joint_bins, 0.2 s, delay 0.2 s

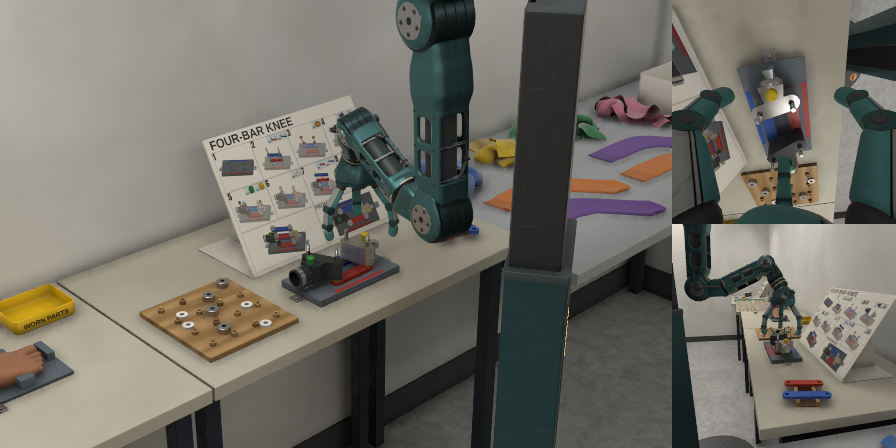R joints 42 -11 127 -21 -82 -153, 254 -213 116, -4 0 -100, -29 96 1, 127, tips 0 -71 153, 63 36 153, -62 36 153. Torso joints 811. Base. Camera -185 1736 1052, 22 -88 -42, -97 -24 -1

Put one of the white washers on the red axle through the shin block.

101 121 131 112 121 153 169 128 132 128 122 125 128 133 125 128 128 128 128 128
